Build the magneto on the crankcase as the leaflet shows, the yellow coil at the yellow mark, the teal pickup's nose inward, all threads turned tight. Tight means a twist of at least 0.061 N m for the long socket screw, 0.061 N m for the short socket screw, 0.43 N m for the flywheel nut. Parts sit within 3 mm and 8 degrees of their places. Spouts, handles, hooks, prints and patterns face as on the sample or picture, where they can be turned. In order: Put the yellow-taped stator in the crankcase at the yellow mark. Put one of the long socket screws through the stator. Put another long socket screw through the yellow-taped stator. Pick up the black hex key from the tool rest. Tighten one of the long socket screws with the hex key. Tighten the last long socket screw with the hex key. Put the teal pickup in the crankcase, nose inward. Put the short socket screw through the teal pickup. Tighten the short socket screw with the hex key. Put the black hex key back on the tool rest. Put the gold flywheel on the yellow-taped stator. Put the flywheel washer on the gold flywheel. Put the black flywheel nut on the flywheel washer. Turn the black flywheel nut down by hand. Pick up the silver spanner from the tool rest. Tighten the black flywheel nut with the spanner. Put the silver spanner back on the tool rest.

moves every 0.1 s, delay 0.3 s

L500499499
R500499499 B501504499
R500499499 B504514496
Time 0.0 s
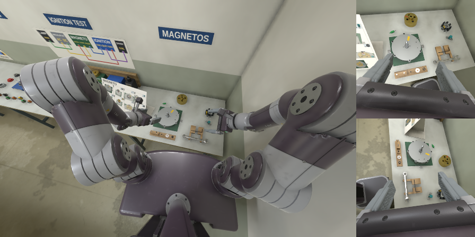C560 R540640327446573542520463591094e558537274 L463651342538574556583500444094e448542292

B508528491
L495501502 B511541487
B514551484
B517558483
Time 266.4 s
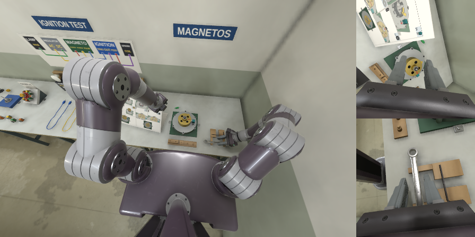C560 R574712322440580507512500599036e597598306 L472651360509586550560455566040e461543294

L475502465501489500500
L486503474499493500500
L493503486
hold
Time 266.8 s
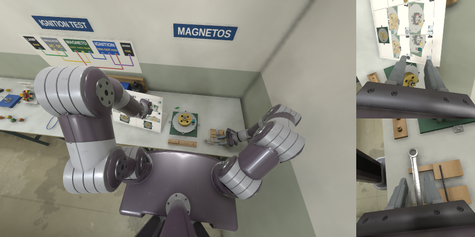C560 R574711323440580507512500599036e597598306 L451650350497580559538446575040e455541284

hold
hold
R498503500
R496507501 L499499499
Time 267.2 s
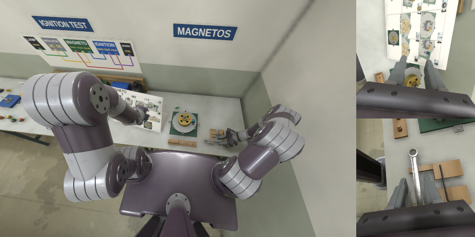C560 R574711323440580507512500599036e597598306 L449651345495581558535447577040e455541282

R493511501
R491514501
R491513501
R492511501
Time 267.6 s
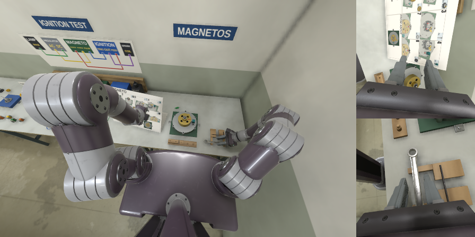C560 R573714323440580507512500599036e596601307 L449651345495581558535447577040e455541282

R494508500
R496505500
R498501500
hold
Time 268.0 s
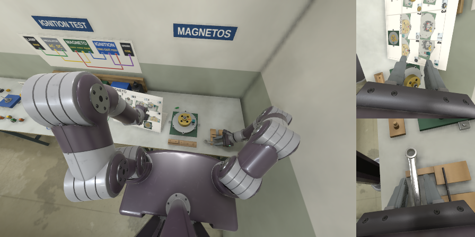C560 R569719324440580507512500599036e595606309 L449651345495581558535447577040e455541282

hold
R499499499501500500464
hold
hold
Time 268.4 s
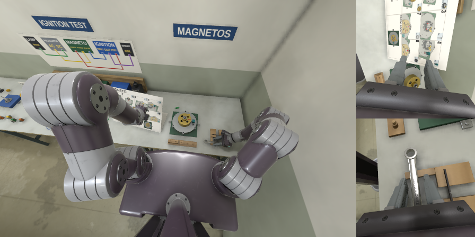C560 R569720324440580507512500599036e595606309 L449651345495581558535447577040e455541282

hold
R500499500
hold
hold
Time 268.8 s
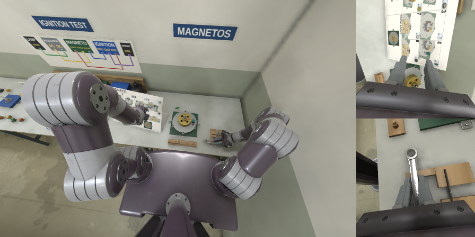C560 R568720324440580508512499599017e595606309 L449651345495581558535447577040e455541282

hold
R499494499
R498487500500500499500
R494476504499500498500
R489465509499501498500
R481459518499501497500
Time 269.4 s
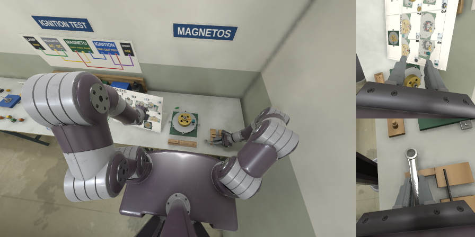C560 R568719324440580508512499599017e594604308 L449651345494581558535447577040e455541282

R473459524499501497500
R467463530499501497500
R464468533500501497500
R463473534500501497500
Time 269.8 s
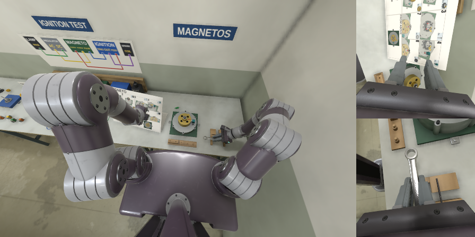C560 R563705330444583507513500599017e584588312 L449651345494581558535447577040e455541282

R465476534500502497500
R466481532500502497500
R467485531500501497500
R467491532500501497500
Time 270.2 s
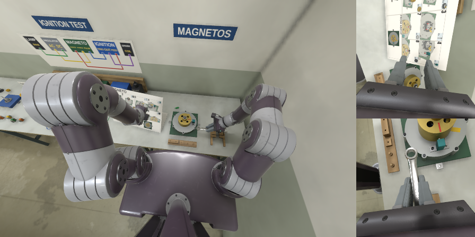C560 R548692343449586507515500599017e569577316 L449651345494581558535447577040e455541282

R468497531500501497500
R474502524500501497500
R483504516
R493503508
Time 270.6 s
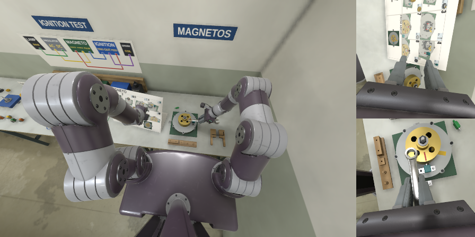C560 R534687357453588508517500599017e557576321 L449651345494581558535447577040e455541282

hold
hold
hold
hold
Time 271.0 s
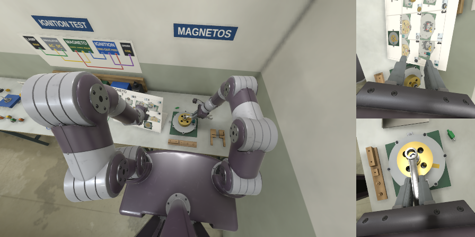C560 R528689362455589508517500599017e553578322 L449651345495581558535447577040e455541282

R500499499500500499500
R499500499
R499502500501500499500
R499504500
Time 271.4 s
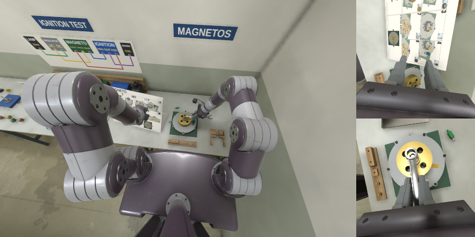C560 R528689362455589508517500598017e553578323 L449651345495581558535447577040e455541282

R500505500
R500505499
R500504499
R501502499500501500500
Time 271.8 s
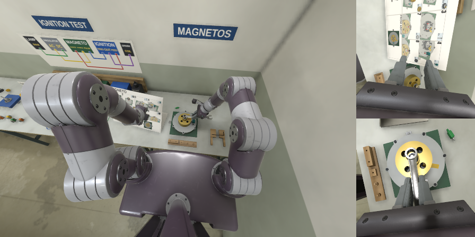C560 R528690363456589509517499598017e553579323 L449651345495581558535447577040e455541282

R502501498500502499500
R503501497500503500500
R503502496500503501500
R503502497501503502500
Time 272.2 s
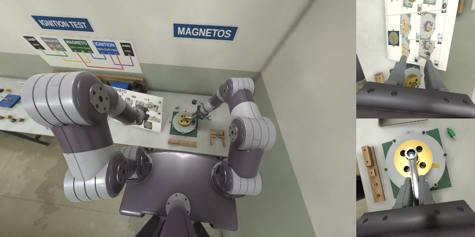C560 R528692363456589509518499598017e553580323 L449651345495581558535447577040e455541282

R502502497501504502500
R501503497501504503500
R501503496501504504500
R500503497502504505500
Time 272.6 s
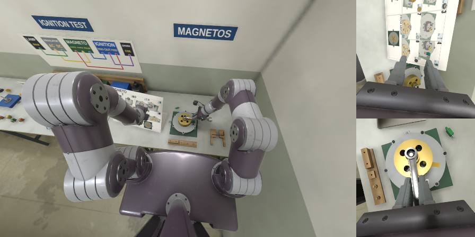C560 R528693362453587513523499597017e554581322 L449651345495581558535447577040e456541282

R500503497501504505500
R500503498501502504500
R500504499501499504500
R500503500501498503500
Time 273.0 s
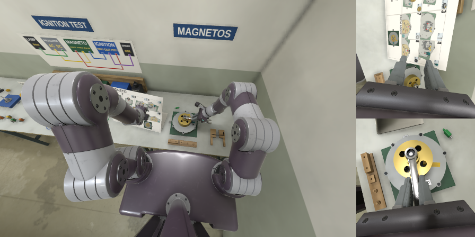C560 R528695361447583517528499596017e556584322 L449651345495581558535447577040e455541282

hold
hold
R500498499501500500500
hold
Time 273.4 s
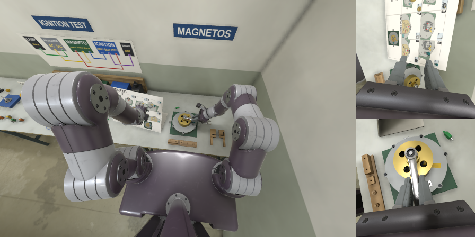C560 R528696361443580517527499596017e558587322 L449651345495581558535447577040e455541282

hold
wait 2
R499499497500503500500
R499499495500507500500
R498499494500510500500
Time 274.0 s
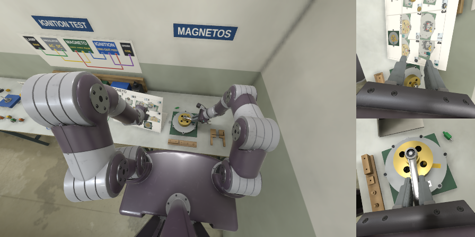C560 R528696361443580518527498596017e558587322 L449651345495581558535447577040e455541282

R497498493499512500500
R497498493499513500500
R496499493499513501500
R496499493499513501500
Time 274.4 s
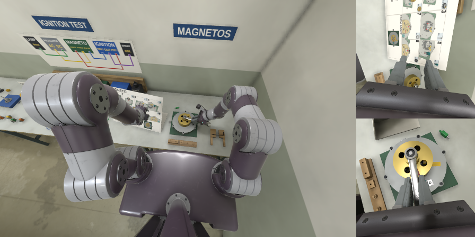C560 R527696360445580524537497593017e557586320 L449651345495581558535447577040e455541282

R496499493500513501500
R495499493500513501500
R495499493499513501500
R496499494499511500500
